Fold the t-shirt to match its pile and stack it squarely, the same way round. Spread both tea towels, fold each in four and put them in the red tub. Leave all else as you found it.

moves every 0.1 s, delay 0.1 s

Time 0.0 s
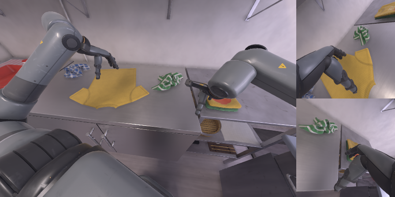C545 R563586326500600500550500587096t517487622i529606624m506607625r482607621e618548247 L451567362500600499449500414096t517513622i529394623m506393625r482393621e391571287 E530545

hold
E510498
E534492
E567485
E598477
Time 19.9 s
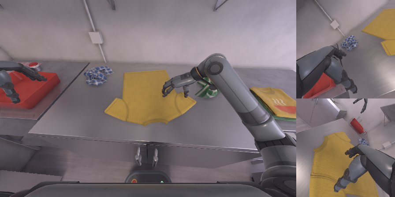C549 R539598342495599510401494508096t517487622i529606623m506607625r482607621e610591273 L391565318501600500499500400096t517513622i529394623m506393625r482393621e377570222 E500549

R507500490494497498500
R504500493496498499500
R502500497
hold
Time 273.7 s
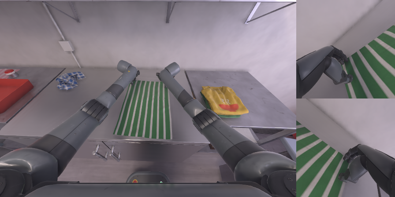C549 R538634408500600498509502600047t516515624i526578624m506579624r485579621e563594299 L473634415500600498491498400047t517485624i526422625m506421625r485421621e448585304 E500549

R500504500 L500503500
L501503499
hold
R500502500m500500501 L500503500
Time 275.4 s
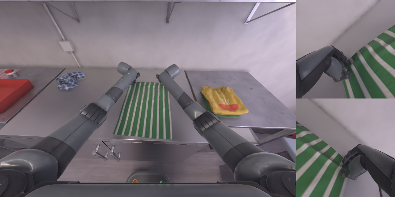C549 R538635406500600499509501600019t517528624i525563625m506564625r486563621e564597297 L473635413500600499491499400022t517473624i525434624m506435624r486438621e447589302 E500549

R501503497t500505500i499494500m500495500r500495500 L498503497t500495500i500504500m500504500r500505500e495502500
R501503497t500505500i499494500m500495500r500495500 Lt500495500i500504500m500504500r500505500e495501499
R500503498t500505500i499494500m500495500r500495500 L499503498t500495500i500504500m500504500r500505500
R500503498t500506500i499494500m500495500r500495500 L499503497t500495500i500504500m500504500r500505500
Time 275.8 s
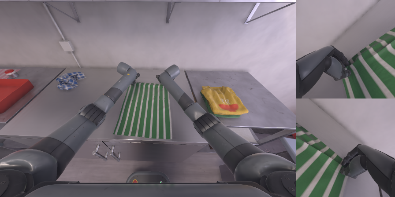C549 R538635405500600499509501600007t517533624i524556625m506558625r487557621e565598296 L473635412500600499491499400013t517469624i525439624m506440624r487444621e445590302 E500549

R500503498t500506500i499494500m500495500r500494500 Lt500494499i500504500m500505500r500506500
Rt500507500i499493499m500494500r501494500 L499503499t500493499i500504500m500505500r501506500
Rt500508499m500494499r500495500 Lt500497499i500504500m500500499r500505500
Rt500505499i500496499m500498499 Li500504500m500500499
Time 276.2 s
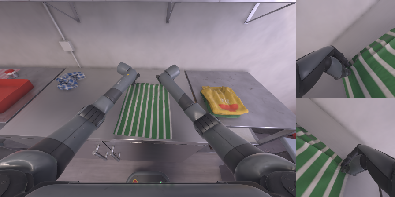C549 R538635404500600499509501600000t517537625i524550625m506552625r487550621e565598296 L473635411500600499491499400009t517468624i524443625m506441625r487450621e444590301 E500549

Rt502517494i499492497m500495497 Li500505500
Rt504529487i499484493m500492495 Li500505500
Rt505536481i498479489m500489494 Li500505500
R500503500t506533482m500491495 L499503500
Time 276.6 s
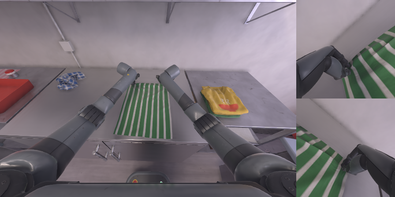C549 R538635404500600498509502600000t515543623i524549625m506549624r487548621e565598296 L473635411500600499491499400007t517467624i524447625m506440624r487452621e444591301 E500549

Lt501485496i499508497m500504499r500498500
Lt503472489i499514493m500507497
Lt505463483i498520490m500510496
hold
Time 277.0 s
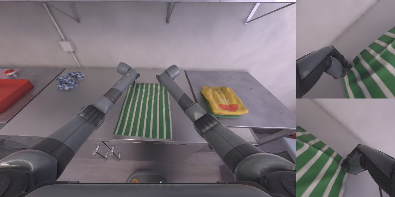C549 R537635404500600498509502600000t515544623i524549625m506550624r487548621e565598296 L473635411500600499491499400000t516461623i524448625m506445623r487451621e444591301 E500549

hold
Li498522490m500507497r500501500
Lt506470485r500502500
hold
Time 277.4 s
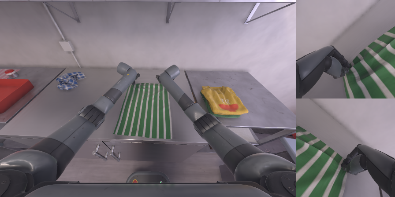C549 R537635404500600498509502600000t515545622i524549625m506550624r487548621e565598296 L473635411500600499491499400000t515459622i524448625m506445623r487451621e444591301 E500549

R501502500 L499502500t507470485m500508497
R501498499 L499499500i498522490
R500493499 L498494499i498522489
R500488498 L499489498i498522489
R500485496 L499486496t507470484i498522489m500509496
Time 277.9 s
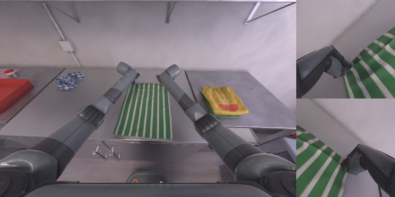C549 R538634403500600498509502600000t515545622i524549625m506550624r487548621e565598295 L473634410500600498491498400000t514458622i524449625m506445624r487452621e444591300 E500549

R499484493 L499485493
R499484491 L500484491
R499484490 L500483490
R499484489 L499483490
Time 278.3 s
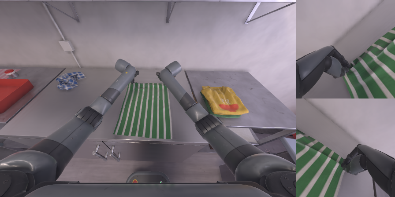C549 R537627401500600498509502600000t515545622i524549625m506550624r487548621e567599295 L472628407500600499491499400000t514458622i524449625m506445624r487452621e441592299 E500549

R499483489t504513495i499493496m500497498r500504500 L499484489
R499483488t504512496i500494497 L500484488
R499484487t503509496i500495497m500498499 L499484487
R499485488t502508496i500495498m500498499 L499485488
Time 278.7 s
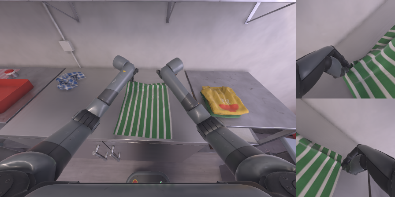C549 R537620396500600498509502600000t515544623i524551625m506551624r487550621e568600293 L472620403500600499491499400000t514458622i524449625m506445624r487452621e438595297 E500549

R499491493t501502498i500497499m500499500 L499490493
Rt500500499i500499500m500501500
R500500500
hold
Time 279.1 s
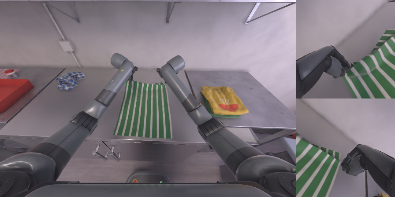C549 R537616393500600498509502600000t516543622i524552625m506551624r487552621e569601292 L471616399500600499491499400000t514458622i524449625m506445624r487452621e436596297 E500549

hold
Rm500500501
hold
R499500501t500501500i500500499
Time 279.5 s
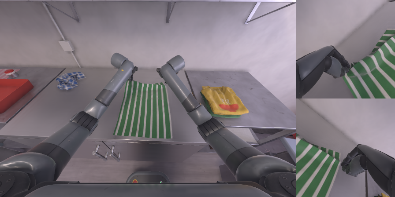C549 R537616392500600498509502600000t515542622i524552625m506552624r487552621e569601292 L472616399500600498491498400000t514458622i524449625m506445624r487452621e436596296 E500549

R498501504500499500500t500498500i500503500m500503500r500502500
R497501507500498500500t500494500i501506500m500505500r500504500 L500500499
R496500508500498500500t500487501i501512501m500512501r499511500
R496501509500498500500t500493500i501506500m500506500r500505500
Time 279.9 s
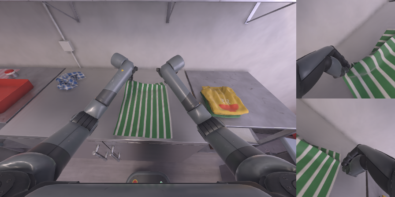C549 R536616394500600498508502600000t515540622i524555625m506554625r487553621e568600293 L472616399500600498491498400000t514458622i524449625m506445624r487452621e436596296 E500549

R496503510500497500500t501492501i501508500m500508500r499508500
R496503510500496500500t501497500i500503500m500503499r500504500
R496504510500496500500t501492501i501508500m500508500r499509500
R495504510501497501500t500496500i500503500m500503500r500504500
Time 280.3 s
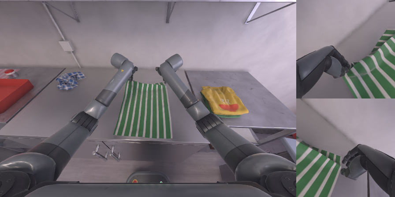C549 R534617398500600498503502600017t516530623i525564625m506563625r486563621e567597296 L472616399500600498491498400000t514458622i524449625m506445624r487452621e436596296 E500549

R496505509501497501500t500492500i501507500m500507500r499508500
R496507508500498500500t501490501i501510500m500510500r499511500
R496508508t501487501i501513500m500514500r499511500
R496510507r499510500
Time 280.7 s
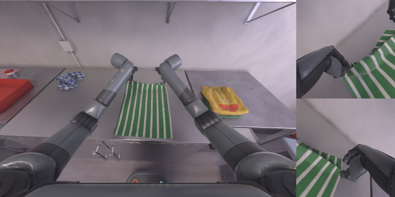C549 R532620402500600498499502600033t516522623i526572625m506571625r485572621e565595298 L472616399500600498491498400000t514458622i524449625m506445624r487452621e436596296 E500549

R496510505t500494500
R497510504
R498509502
R499508501
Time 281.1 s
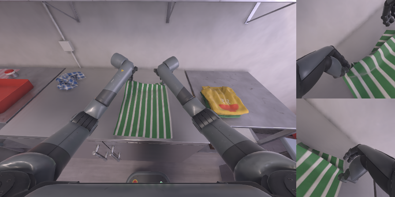C549 R531624405500600498499502600053t517512624i527581625m506582625r484581621e562594299 L472616399500600498491498400000t514458622i524449625m506445624r487452621e436596296 E500549

R500508500
R501507500
R500505500
R500503500
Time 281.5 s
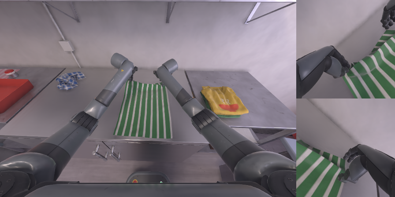C549 R530628405500600498499502600053t517512624i527581625m506582625r484582621e562594299 L472616399500600498491498400000t514458622i524449625m506445624r487452621e436596296 E500549

R500502500
hold
hold
hold
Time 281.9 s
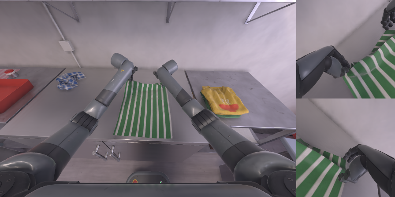C549 R530629406500600498499502600053t517512624i527581625m506582625r484582621e562594299 L472616399500600498491498400000t514458622i524449625m506445624r487452621e436596296 E500549

hold
R500502499
R500504499
R500506500
R500508500
R500509500
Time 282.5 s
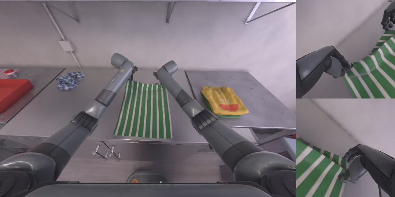C549 R530630405500600498499502600053t517512624i527581625m506582625r484582621e562595298 L472616399500600498491498400000t514458622i524449625m506445624r487452621e436596296 E500549

R500509500
R500508499
R500507499
R500506500
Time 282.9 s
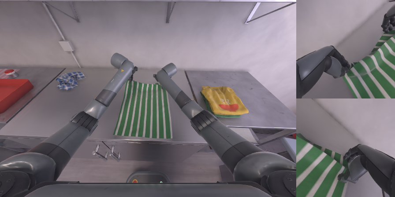C549 R530634405500600498499502600053t517512624i527581625m506582625r484582621e561596298 L472616399500600498491498400000t514458622i524449625m506445624r487452621e436596296 E500549

R500505500
hold
hold
hold
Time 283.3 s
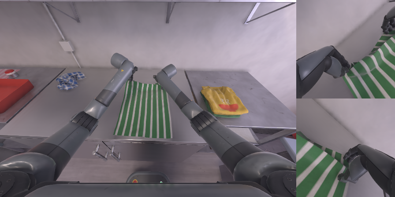C549 R530635406500600499499501600053t517512624i527581625m506581625r484582621e561596298 L472616399500600499491499400000t514458622i524449625m506445624r487452621e436596297 E500549

Rt500507500i500495500m500495500r500495500
R500504499
R500504498i500495500m500495500r500495500
Rt500505500i500495500m500495500r500495500
R501503498t500504500i500495500m500495500r500494500
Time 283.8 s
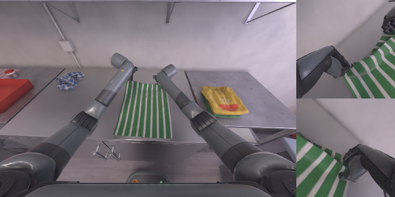C549 R530635406500600499499501600043t517518624i526577625m506577625r485577621e561596297 L472616399500600498491499400000t514458622i524449625m506445624r487452621e436596296 E500549

R501503498t500505500i499495500m500495500r501494500
R501504498t500505500i499494500m500495500r501494500
R501503498t500505499i499495500m500495500r501494500
R501503497t500506499i499495500m500495500r501494500
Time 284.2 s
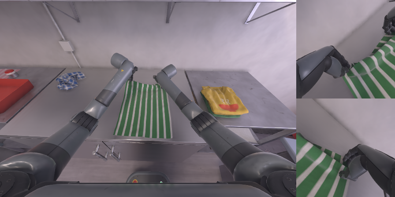C549 R530635405500600499499501600032t517523624i526572625m506571625r485570621e561597297 L472616399500600498491499400000t514458622i524449625m506445624r487452621e436596296 E500549

Ri499495500m500495500r501494500
Rt500503500i499495500m500495500r501494500
R501503498t500502500i500495500m500495500r501494500
Rt500503500i500495500m500495500r501494499
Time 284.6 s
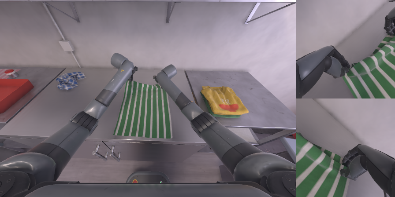C549 R530635405500600499499501600020t517529623i525566625m506565625r486563621e562597297 L472616399500600499491499400000t514458622i524449625m506445624r487452621e436596296 E500549

R501503498t500504500i500495500m500495500r501494499
R501503498i500495500m500495500r501494500
R501503498t500504500i500495500m500495500
Rt500504500i500495500m500495500r500495500
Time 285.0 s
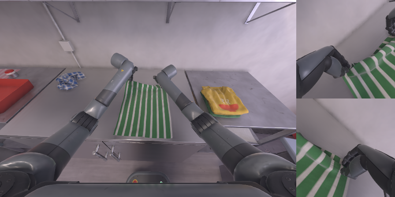C549 R530635404500600499499501600010t517532623i525560625m506559625r487555621e562598296 L472616399500600499491499400000t514458622i524449625m506445624r487452621e436596296 E500549

Rt500504500i500495500m500495500r501494500
Rt500505500i499495500m500495500
Rt500505500i499494500m500495500
Rt500506500i499494499m500494500
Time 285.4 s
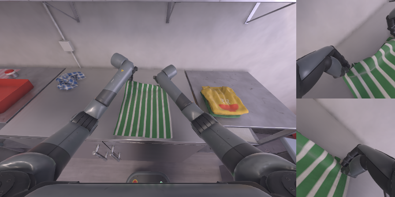C549 R530635404500600499499501600003t517535624i524555625m506553625r487550621e562598296 L472616399500600499491499400000t514458622i524449625m506445624r487452621e436596296 E500549

Rt500507499
Rt501509497i500495498m500497498
Rt503523492i499489496m500493496
Rt505534484i499483492m500489494
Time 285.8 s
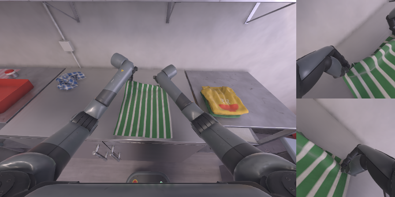C549 R530635404500600499499501600000t516536625i524549624m506550626r487548621e562598296 L472616399500600499491499400000t514458622i524449625m506445624r487452621e436596296 E500549

Rt505537481i498482490m500487493
hold
hold
Ri499483491
